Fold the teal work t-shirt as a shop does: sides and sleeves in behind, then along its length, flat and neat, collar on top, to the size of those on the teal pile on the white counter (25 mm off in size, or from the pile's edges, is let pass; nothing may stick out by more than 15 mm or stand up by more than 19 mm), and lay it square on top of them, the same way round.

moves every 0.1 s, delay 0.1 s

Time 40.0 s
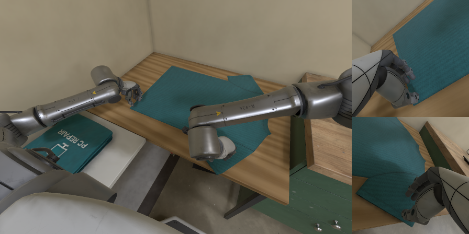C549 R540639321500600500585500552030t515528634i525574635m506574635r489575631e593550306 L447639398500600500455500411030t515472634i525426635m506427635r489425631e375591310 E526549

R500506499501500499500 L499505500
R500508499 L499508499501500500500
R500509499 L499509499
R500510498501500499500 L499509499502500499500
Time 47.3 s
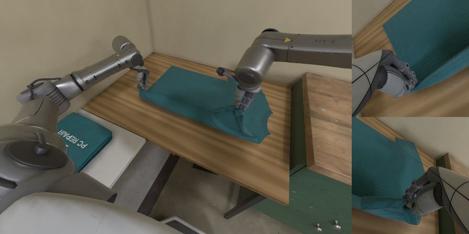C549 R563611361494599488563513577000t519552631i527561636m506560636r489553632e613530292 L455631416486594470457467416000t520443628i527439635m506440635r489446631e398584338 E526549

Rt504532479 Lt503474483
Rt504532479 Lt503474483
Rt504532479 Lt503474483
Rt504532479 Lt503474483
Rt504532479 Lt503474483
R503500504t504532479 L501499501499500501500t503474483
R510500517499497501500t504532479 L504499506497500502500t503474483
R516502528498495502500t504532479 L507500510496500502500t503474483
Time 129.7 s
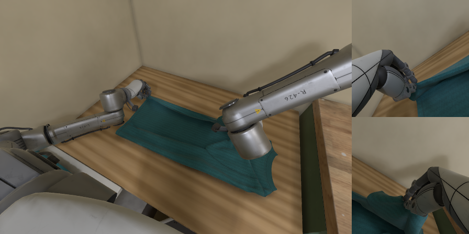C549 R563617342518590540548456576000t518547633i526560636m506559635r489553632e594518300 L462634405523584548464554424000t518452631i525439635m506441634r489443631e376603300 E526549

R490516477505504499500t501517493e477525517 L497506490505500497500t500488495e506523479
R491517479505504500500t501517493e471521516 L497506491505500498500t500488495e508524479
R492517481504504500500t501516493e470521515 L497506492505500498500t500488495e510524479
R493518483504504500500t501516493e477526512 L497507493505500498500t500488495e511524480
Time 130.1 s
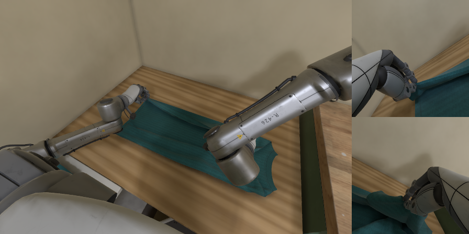C549 R559623334521587545551451570000t518547633i526560636m506559635r489553632e586525306 L460637402526580554466559427000t518452631i525439635m506441634r489443631e378610293 E526549

R494518486504504500500t501517493 L498507494505500498500t500488495e513523481
R496518488504504500500t501517493 L499507495505500498500t500488495r500501500
R497518490504503500500t501517493 L499506496504500498500t500488495
R497518492504503500500t501516493e483524505 L499507496504500498500t500488495
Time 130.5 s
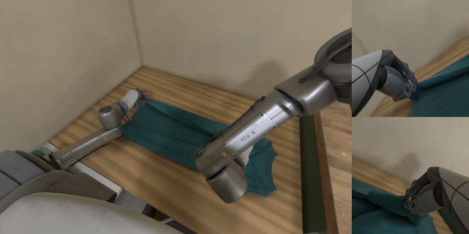C549 R557631329524584549555447564000t518547633i526560636m506559635r489553632e578537310 L459640400528576559467565432000t518452631i525439635m506441634r489444631e383620285 E526549

R498516494504503500500t501516493e477516505 L499506497504500498500t500488495
R500497500499500500500t501517493e504497499 L499498500500500500500t500488495
R501490502498498500500t501517493 Lt500488495
Rt501517493 Lt500488495
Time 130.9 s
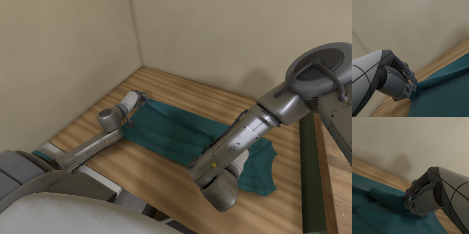C549 R556635327525582551557445561000t518547633i526560636m506559635r489553632e574543311 L459641400529574561468567433000t518451631i525439635m506441634r489444631e385623282 E526549

Rt501516493 Lt500488495
Rt501516493 Lt500488495
Rt501517493 Lt500488495
Rt501517493 Lt500488495
Rt501516493 Lt500488495
Rt501516493 Lt500488495
Rt501517493 Lt500488495
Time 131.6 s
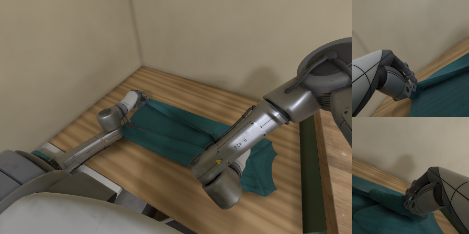C549 R556634327524582551556445562000t518547633i526560636m506559635r489553632e575542311 L459641400529574561468567433000t518451631i525438635m506441634r489444631e385623282 E526549

Rt501517493 Lt500488495
R500501498500501500500t501516493 L500498499498500501500t500488495
R500504497499501501500t501516493 L501498499496500502500t500488495
R499505497499501502500t501516493 L501498498495500503500t500488495
R500506497499501501500t501517493 L500499498494500503500t500488495
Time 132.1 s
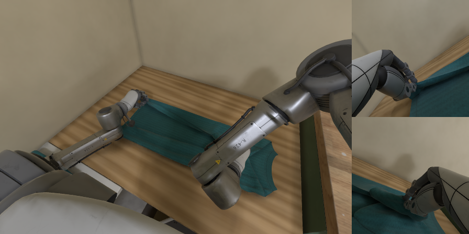C549 R556636327524583550558447562000t518547633i526560636m506559635r489553632e576543311 L459641400527578557467563430000t518451631i525438635m506441634r489444631e381617286 E526549

R500506496499502501500t501517493 L500499498493500503500t500488495
R500507496499502502500t501516493 L500500498493500504500t500488495
R499506497t501516493 L500501498493500504500t500488495
R500505497499501501500t501516493 L500504498494500503500t500488495
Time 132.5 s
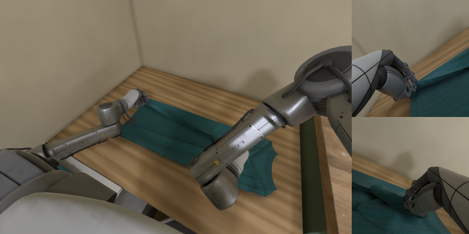C549 R555638326523584548560449561000t518547633i526560636m506559635r489553632e576546311 L459641399523583550464555425000t518451631i525438635m506441634r489444631e377610292 E526549

R500504497499501501500t501517493 L500504498495500502500t500488495
R500504497500501501500t501517493 L500504498496500502500t500488495
R500502498t501516493 Lt500488495
Rt501516493 Lt500488495
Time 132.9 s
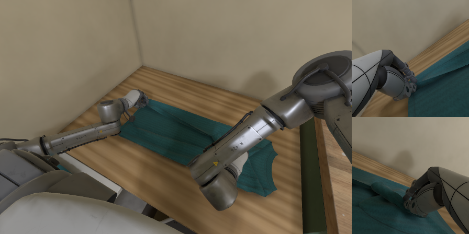C549 R555641325523585547562450561000t518547633i526560636m506559635r489553632e576548311 L458644398521588544463548421000t518451631i525438635m506441634r489444631e375603297 E526549

Rt501516493 Lt500488495
Rt501517493 Lt500488495
Rt501517493 Lt500488495
Rt501516493 Lt500488495
R501500500t501516493 Lt500488495
Rt501516493 L501499499t500488495
Rt501517493 Lt500488495
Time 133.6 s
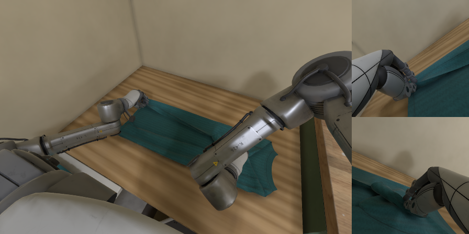C549 R555641326523585547562450561000t518547633i526560636m506559635r489553632e576548311 L458644398521588544462548421000t518451631i525438635m506441634r489444631e375603297 E526549

Rt501517493 L500499499t500488495
Rt501516493 L500499499t500488495
Rt501516493 Lt500488495
R499500498499500501500t501513494i497489495m500495497r500502500 L500499498499500501500t500491496i498510496m500503498r500499500
R498502497497500502500t500506498i498493498m500497499r500503500 L498500496498500501500t499498500i498506498m501501500r500497500
R498502496496500502500t499494501i499500500m500502500r500508500 L498500495497500501500t498510503i499498500m501495501r500491500
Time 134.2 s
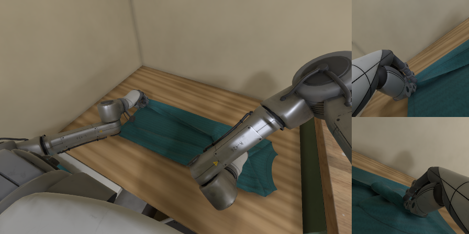C549 R555641325522585547562450561000t518547633i526560636m506559635r489554632e577548311 L458644398520588543462548421000t518451631i525438635m506441634r489444631e375603297 E526549

R498501497496500502500t498490502i499503500m500504500r500506500 L498500496496500502500t498512503i500497500m500494501r500493500
R497500497496500502500m500504500r500507500 L499500496496500502500t498512502i500496500m500494500r500493500
R496500495495500502500t499494501 L498500494496500502500m500497500
R494499493496500502500i500502500m500502500r500504500 L498500492496500502500i500498500m500498500r500497500
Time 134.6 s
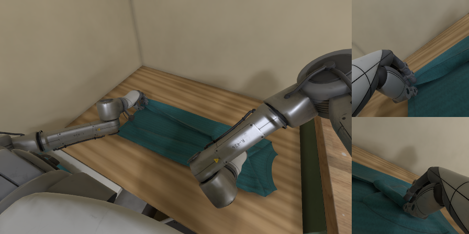C549 R554642324520589542563456564007t517539634i525562635m507562635r489561632e578547310 L457645397518590539461543418011t516463634i525436635m506436635r489436631e373598299 E526549

R494499493496500502500t499496500i500505500m500505500r500505500 L497499492497500502500t499504500i500495500m500495500r500495500
R494499494496500502500t499494500i500507500m500507500r500507500 L497499493497500502500t499504500i500495500r500495500
R495499496496500502500 L498499493496500502500t499505500e496484507
R496499496496500502500 L498499494496500502500e497484508
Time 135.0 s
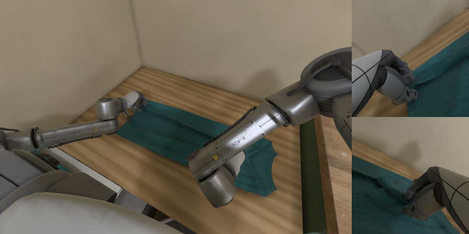C549 R551642322518592536564462566017t516534635i525568635m507567635r489568632e579546310 L456645394516593534460537416020t516467634i525431635m506431635r489430631e371593300 E526549

R496499495496500503500 L498498494497500502500t499503500e497486507
R495498495496500503500 L498498494497500502500e497487506
R495498495496500502500 L498498494496500502500t500503500e498487506
R495498495496500502500 L498498494496500501500
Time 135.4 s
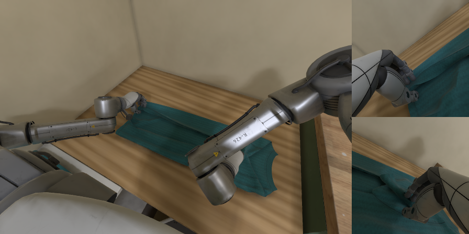C549 R548642320514595529566469569023t515531635i525570636m507570635r489571632e580544310 L455645391513595528459531414024t515470634i525430635m506430635r489429631e369585303 E526549

R495498495496500502500 L498497494496500501500t500501500
R496498495495500502500 L498498494496500502500t500498500r500501500
R496498496496500502500 L498498494497501502500t501492499i500503500m500501500r500505500
R496498496496500502500 L498498494497501502500t501486497i499507498m500503499
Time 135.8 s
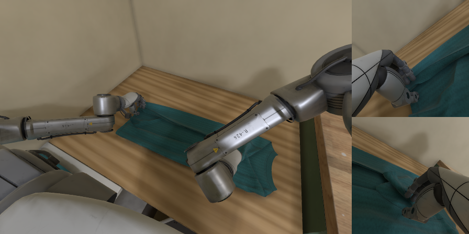C549 R546642318512596523566475570023t515531635i525570636m507570635r489571632e581543309 L454645389511597523459525412025t515471634i525430635m506430635r489429631e368582305 E526549

R495498495496500502500 L498497494496500502500t500501500i500499500m500499500r500498500
R496496496497500502500 L499494494
R498492496 L499490496i501496501m500498501
R498487497 L499487496
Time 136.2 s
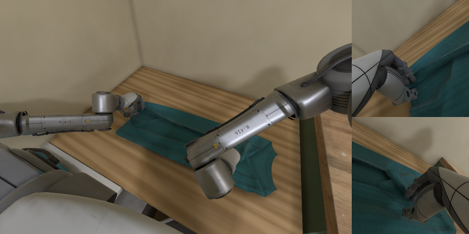C549 R544641316509598518567481571023t515531635i525570636m507570635r489571632e583542309 L453644387509598519458521412020t516467633i524431635m506430635r489430631e367577306 E526549

R498484497 L499484496
R498483497 L499482496
R498482497 L499481496
R498484496 L499483496
